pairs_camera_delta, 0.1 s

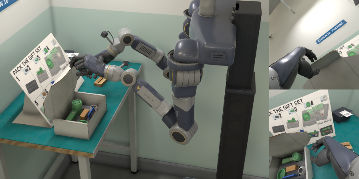R -196 -66 1879, -32 92 -22, -71 -8 70, 19, tips 11 31 124, 24 65 126, 7 66 126, -10 41 66, -22 39 59. L -242 -85 1673, -84 30 45, 47 81 35, 28, tips 15 -25 124, 24 -68 125, 6 -68 125, -10 -40 67, -21 -39 60. Base. Camera 1057, -3 -85 -52

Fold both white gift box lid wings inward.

R: position x=-7 y=-44 z=-4 rotation rx=+3.8 ry=-12.7 rz=+2.1 grip=+3 thumb thumb_x=+3 thumb_y=-3 thumb_z=+0 index index_x=+0 index_y=+0 index_z=+0 middle middle_x=+0 middle_y=+0 middle_z=+0 ring ring_x=+0 ring_y=+0 ring_z=+0 little little_x=+0 little_y=+0 little_z=+0 | L: position x=+13 y=+1 z=-15 rotation rx=+0.1 ry=+1.2 rz=-2.0 grip=+1 thumb thumb_x=+0 thumb_y=+0 thumb_z=+0 index index_x=+0 index_y=+0 index_z=+0 middle middle_x=+0 middle_y=+1 middle_z=+0 ring ring_x=+0 ring_y=+0 ring_z=+0 little little_x=+0 little_y=+0 little_z=+0 | base forward=+0 left=+0 turn_left=+0.0
